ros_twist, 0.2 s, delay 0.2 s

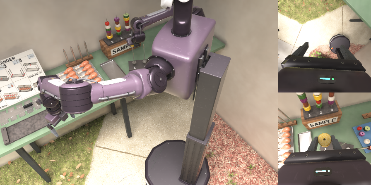R 529 -325 236, 55 -44 -70, -62 -78 0, 45. L 452 430 293, 0 0 -100, 0 -100 0, 110. Base. Camera -237 761 1245, 37 -54 -76, -86 -50 -7

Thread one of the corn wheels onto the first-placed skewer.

right_twist: {linear: {x: 0.010, y: -0.010, z: -0.089}, angular: {x: 0.00, y: 0.00, z: 0.00}}
right_gripper: {position: 0.035}
left_twist: {linear: {x: 0.000, y: 0.000, z: 0.000}, angular: {x: 0.00, y: 0.00, z: 0.00}}
left_gripper: {position: 0.110}
cmd_vel: {linear: {x: 0.000, y: 0.000}, angular: {z: 0.00}}
